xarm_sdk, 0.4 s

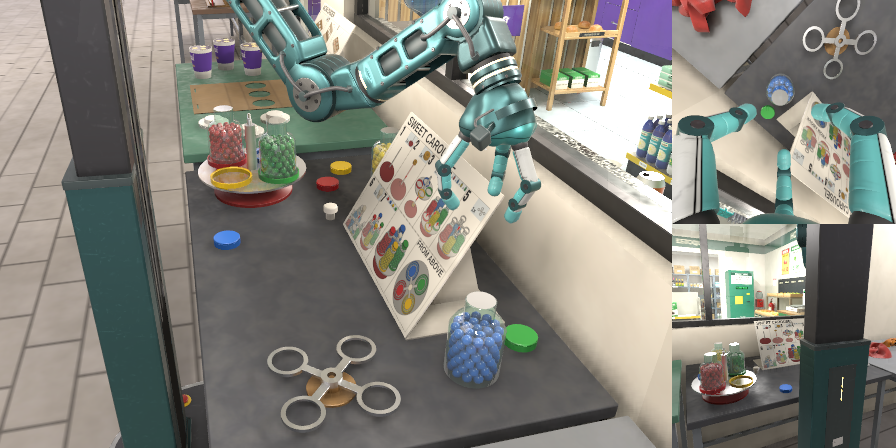R 436 -386 323, -1 0 -100, -38 92 1, 73, tips 0 -45 152, 39 22 152, -39 22 153. Base. Camera 87 -1091 706, 17 86 -49, 98 -19 1
arm.set_servo_cartesian([436.0, -386.2, 323.0, 179.7, -0.4, -157.5])
arm.set_gripper_position(422)
arm.move_thumb(0.0, -45.3, 152.0)
arm.move_index(38.9, 22.5, 152.2)
arm.move_middle(-38.8, 22.4, 152.5)
base.move(0.0, 0.0, 0.0)

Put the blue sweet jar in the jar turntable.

arm.set_servo_cartesian([429.8, -386.2, 325.6, 179.8, -0.2, -157.6])
arm.set_gripper_position(424)
arm.move_thumb(0.0, -46.1, 151.8)
arm.move_index(39.8, 22.8, 151.6)
arm.move_middle(-38.5, 22.0, 152.0)
base.move(21.5, 0.0, 0.0)
